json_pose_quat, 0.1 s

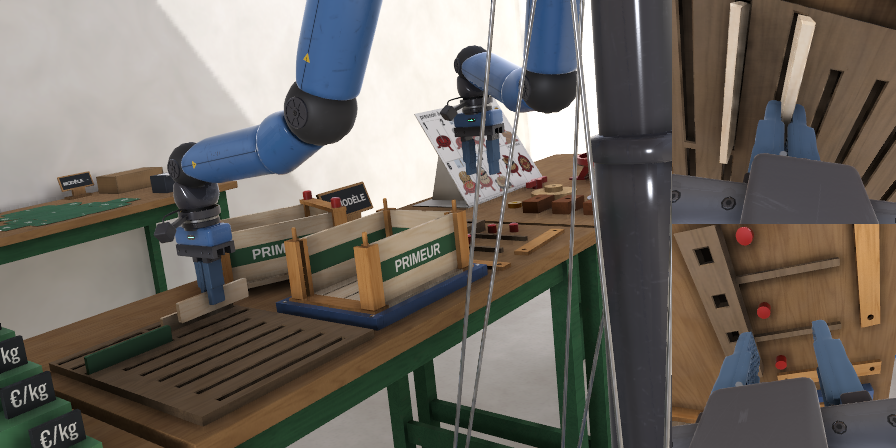R 419 -438 148, 0 0 -100, -100 -2 0, 46. L 542 218 47, 0 0 -100, -100 -5 0, 7. Base. Camera -490 939 383, 69 -70 -19, -72 -68 -13
{"right": {"position": [0.419, -0.438, 0.148], "rotation": [0.000, -0.715, 0.699, 0.001], "gripper": 0.046}, "left": {"position": [0.542, 0.218, 0.047], "rotation": [0.000, -0.724, 0.689, 0.000], "gripper": 0.007}, "base": [0.000, 0.000, 0.000]}

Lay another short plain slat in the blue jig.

{"right": {"position": [0.418, -0.439, 0.149]}, "left": {"position": [0.525, 0.202, 0.076], "rotation": [0.000, -0.779, 0.627, 0.000], "gripper": 0.000}}
